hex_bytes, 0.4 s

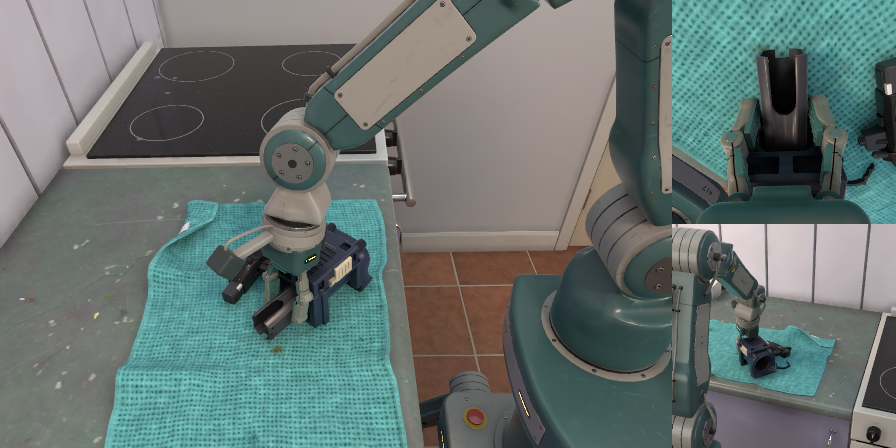R -73 464 394, -16 97 -17, -76 -1 66, 35. Camera 507, -2 65 76, 100 3 0

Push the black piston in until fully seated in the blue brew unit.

8218057CF80B7D18044B0
